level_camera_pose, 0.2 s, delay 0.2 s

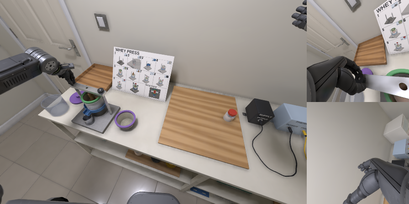R 335 50 370, -24 0 97, 92 33 23, 81, tips 13 -10 103, 18 89 104, 3 90 105, -11 90 102, -24 88 86. L -426 403 495, 0 100 0, 36 0 -93, 22, tips 13 -21 104, 20 -55 105, 6 -55 105, -8 -36 47, -18 -35 43. Base. Camera 1494, 0 75 66, 100 0 0
R584513342476500597592533523081t500500500i500500500m500500500r500500500l500500500 L393601374500600500536500407022t500500500i500500500m500500500r500500500l500500500 B500500500

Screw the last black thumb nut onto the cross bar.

R584513343 L393601374500600500510500401007t501487497i499506499m500506498r500501500
